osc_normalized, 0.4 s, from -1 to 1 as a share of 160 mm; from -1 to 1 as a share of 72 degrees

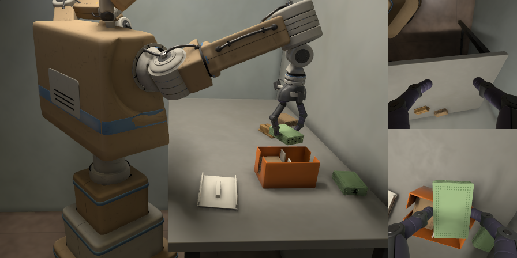R 425 -358 138, 0 1 -100, 94 -35 0, 56, tips 0 -37 146, 0 35 146. L 373 310 176, 42 -17 -89, 60 79 13, 66, tips 0 42 146, 0 -41 147. Base. Camera -455 -868 533, 63 67 -38, 74 -68 3

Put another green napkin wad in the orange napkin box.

[-0.089, -0.366, -0.049, 0.007, 0.001, -0.205, 0.34, 0.000, 0.009, 0.000, 0.000, -0.012, 0.001, 0.001, -0.004, 0.001, 0.000, 0.000, 0.000, -0.04, 0.000, 0.000, 0.000, 0.000, 0.000, 0.000, 0.000, 0.000, 0.000]
